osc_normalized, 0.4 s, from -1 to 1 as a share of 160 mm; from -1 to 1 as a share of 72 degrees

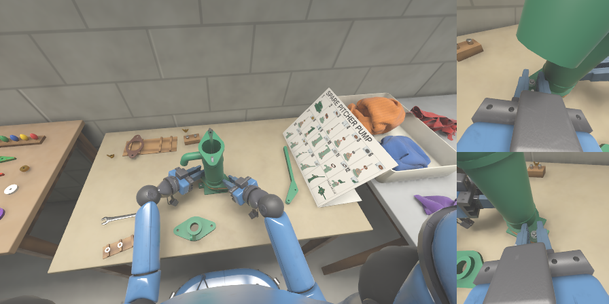R 478 -53 73, 73 49 -47, 56 -83 -1, 19. L 539 58 73, 59 -73 -34, -78 -63 0, 19. Base. Camera 106 -9 716, 63 -7 -78, -11 -99 0

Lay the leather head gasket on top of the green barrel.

[-0.089, -0.080, 0.128, -0.003, 0.000, 0.003, 0.61, -0.060, 0.154, 0.099, 0.009, 0.009, 0.017, 0.61, 0.000, 0.000, 0.000]
